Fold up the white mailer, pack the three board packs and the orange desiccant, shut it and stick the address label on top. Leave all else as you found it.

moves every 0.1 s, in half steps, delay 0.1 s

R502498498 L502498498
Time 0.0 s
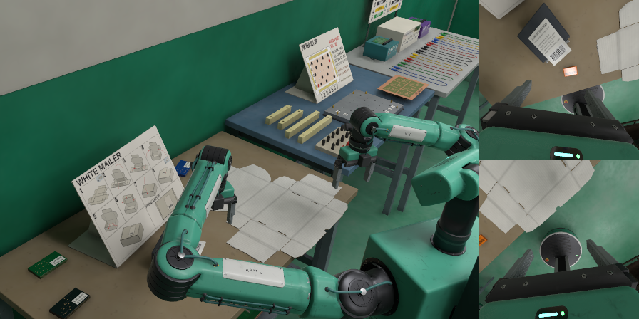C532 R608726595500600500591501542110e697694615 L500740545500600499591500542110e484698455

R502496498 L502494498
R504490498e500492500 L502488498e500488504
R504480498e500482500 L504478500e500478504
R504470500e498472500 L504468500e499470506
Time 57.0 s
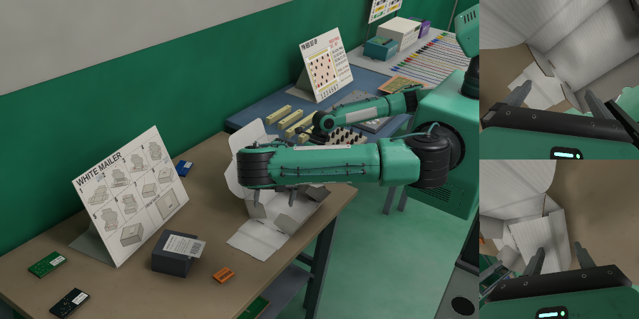C532 R585768666477592467552540576060e686701708 L553766611499600502600501508110e527675528

L500500496498584500500e499482512
L501502494498578500500
L500512496498548500500
L502524498
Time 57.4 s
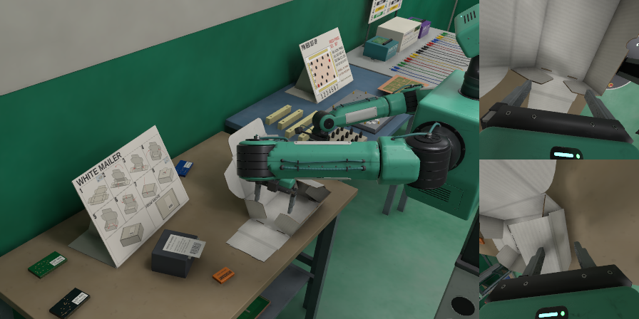C532 R585768666477592467552540576061e686701708 L553766610500600501586500450110e527671530

L500526500
L500530498500500500491
L500534496
L503534494498500498481
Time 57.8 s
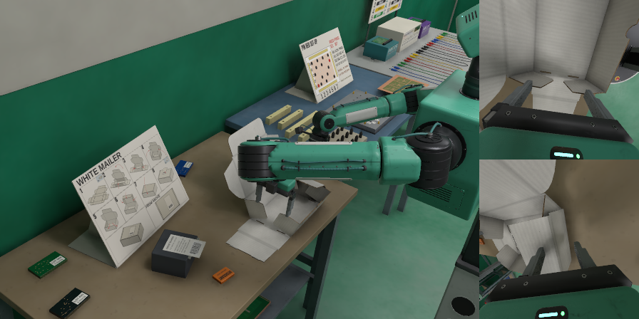C532 R585768666477592467552540576060e686701708 L553769610499600501582501443099e527673530

L503536494
L501530494496498498481
L503532494
L500524496
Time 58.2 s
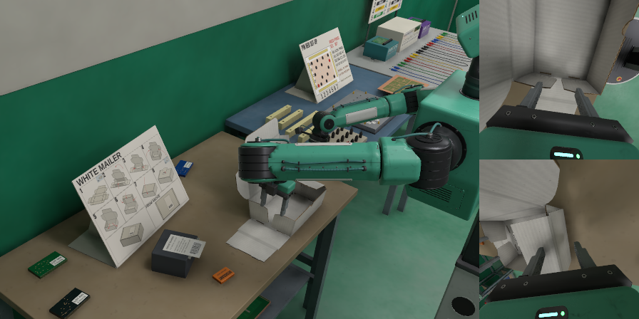C532 R585769666477592467552540576060e686701708 L553771610499600501582502443058e528674531

hold
hold
R492500485507500495500
R481498474513500491462
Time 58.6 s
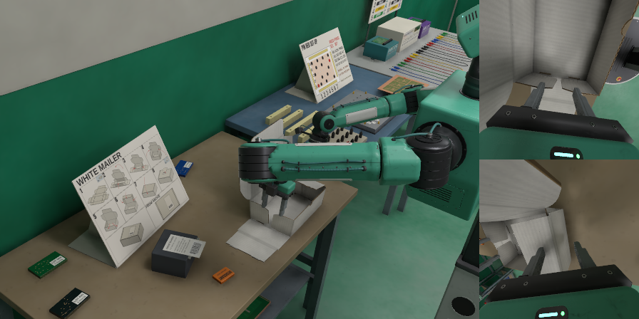C532 R585769666478592468553539576060e686701708 L553771610499600501582502443058e528674531

R482498478
R491498491504500496500
hold
R500504502502500498500
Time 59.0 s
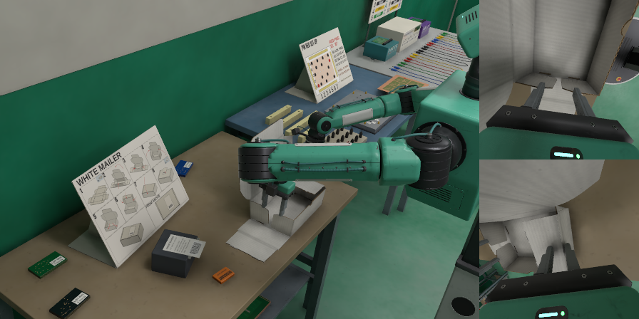C532 R583768662481594473554533578023e680701707 L553771610499600501582502443058e528674531

R498510502512502499500
R498518504524504501500e482496498
R496530504532504502500
R495540505536504502500
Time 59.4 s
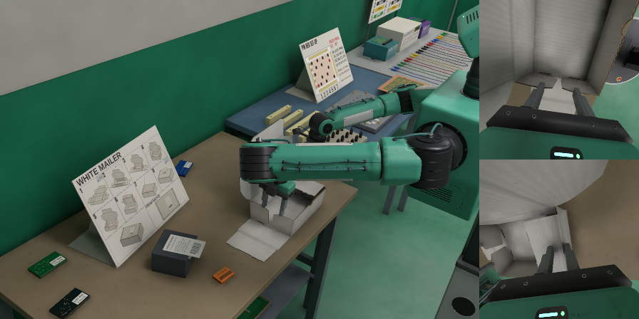C532 R583768662481597484555524580023e678700707 L553771610499600501582502443058e528674531

R493550507535504508500
R491562509531502512500
R491572511529502513500
R487570511526500517500
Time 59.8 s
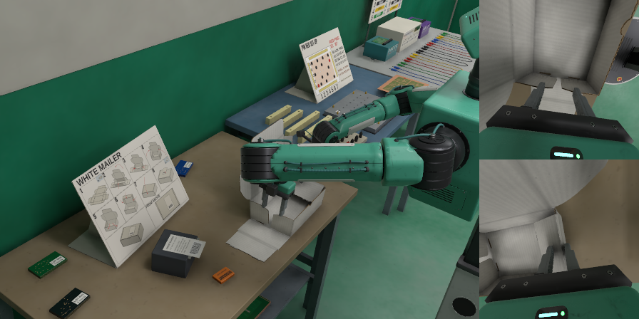C532 R582774663476597510557506582023e674701705 L553771610499600501582502443058e528675532

R493530511524500521500 L499522494498500498500
R503526512520500520490e517516494
R505528513514500516500e515514496
R503528510509500509488e511514495
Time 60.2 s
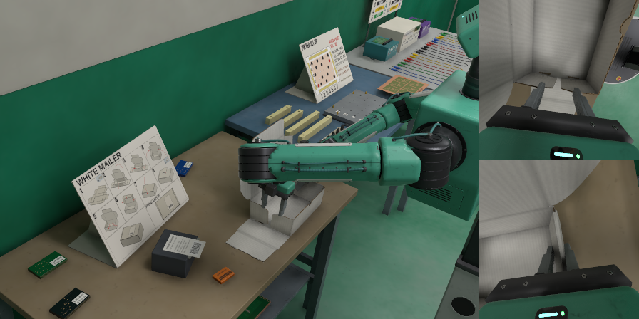C532 R581780664463590525556501583018e674707702 L553771610499600501582501443058e528674531

R501536506e505516491
R502544504502502500500e499516490 L502522496
R502550504e497518490 L508518503
R502550502500500498496 L511514509
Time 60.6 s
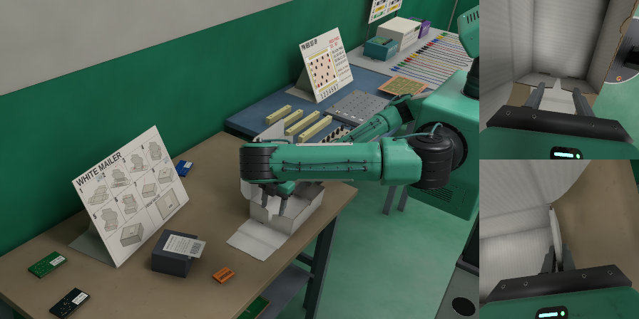C532 R581783665459587527556501583013e676708702 L553771610499600501582501443058e528674531

R502544500500500496504 L512510514
R502548500 L513502510
R502548500500500500500 L513478489e497484494
R500542500 L508456467498498498500e490468467
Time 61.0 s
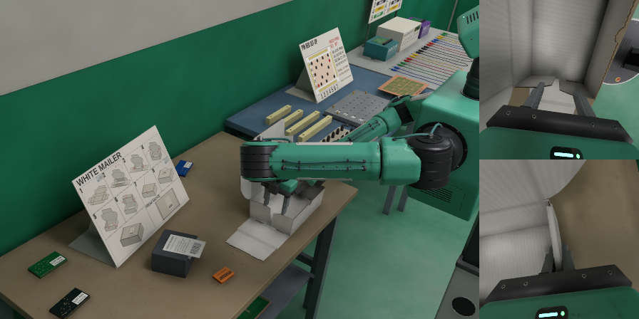C532 R581785665461588526556500583011e676710701 L556771613499600500582501443060e528675534

R500530500 L488462444500490498500e489472440
R498518500 L474488430500478498460e493488427
R498516500 L465500425500452498460e497496421
R498516500502500504490 L463506423500428498460
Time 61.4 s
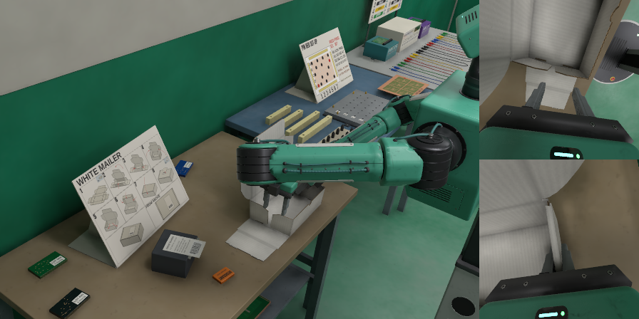C532 R581785665462589526556500583010e676709701 L552765600500600501589500454045e526670523

L460516431500418500466
L455530438498414500500
L451544452500414498500e509522455
L450552462500416500500
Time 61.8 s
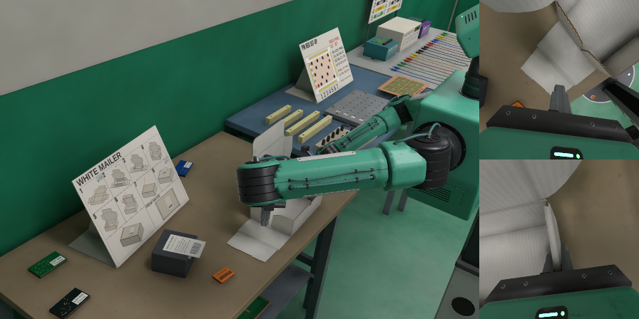C532 R581785665462589525556501583008e676709701 L543769586500600500599500514000e527672505

L448554464500416500500
L450554466500418500500
L450554466500430500500
L455548469500446500500e507520489
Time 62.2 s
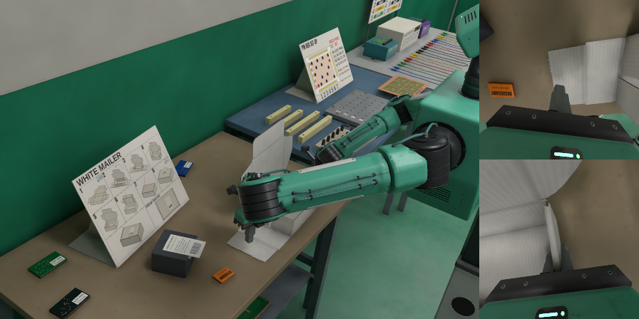C532 R581785665462589525556501583008e676709701 L532781578500600500572500569000e530679498

L470530480500468500500
L489512493500486500500
L498504498
hold
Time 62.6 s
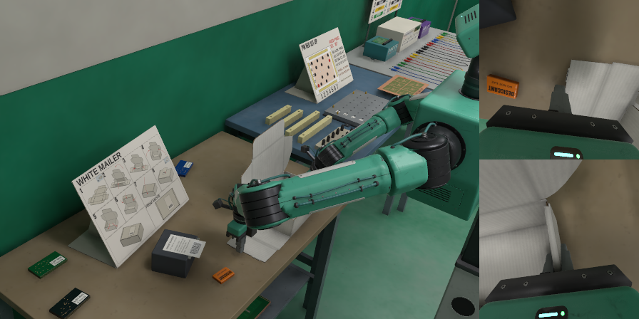C532 R581785665462589525556501583008e676709701 L527787575501600500556500583000e531681497

hold
L499500492
L500502486500498502500
L501510490
L502516498
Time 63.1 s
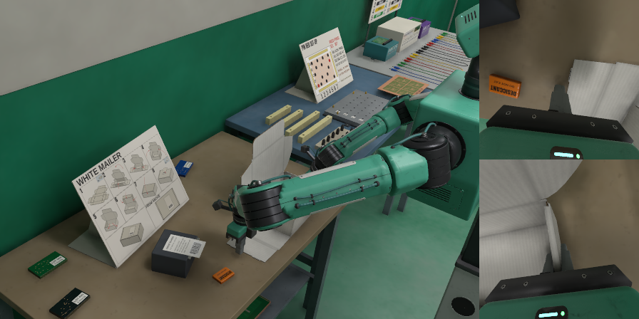C532 R581785665462589525556501583008e676709701 L526787573500600500556500583000e531681495

L503518506
L507514511
L511508513
L516506520
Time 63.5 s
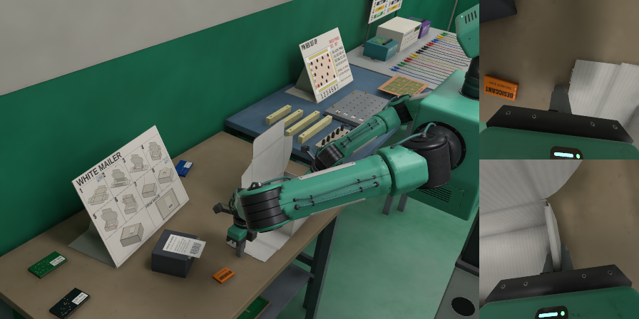C532 R581785665462589525556501583008e676709701 L527790573499600500556501583000e531683496

L516504522
L512496518
L509478511
L511458513e494478497
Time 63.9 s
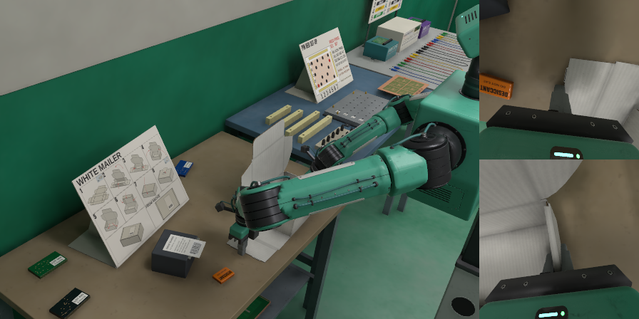C532 R581785665462589525556501583008e676709701 L528790575499600499556501583000e531684498

L518446522
L521442529
L528448538
L526462535
